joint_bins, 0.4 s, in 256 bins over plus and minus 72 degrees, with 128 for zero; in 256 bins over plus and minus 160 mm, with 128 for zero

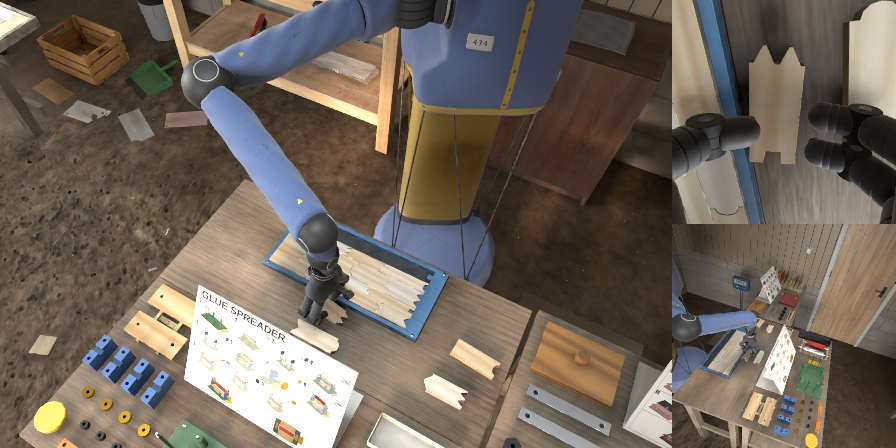R joints 86 59 -108 104 -70 -7 170, 685 -434 45, 0 1 -100, 80 -60 -1, 34, tips 0 -29 159, 15 27 160, -15 27 160. Torso joints 781. Base. Camera 1330 -368 1326, -58 -3 -81, -4 100 -1

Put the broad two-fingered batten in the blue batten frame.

128 128 128 130 127 128 130 79 128 128 127 128 128 128 128 129 128 128 128 128 128
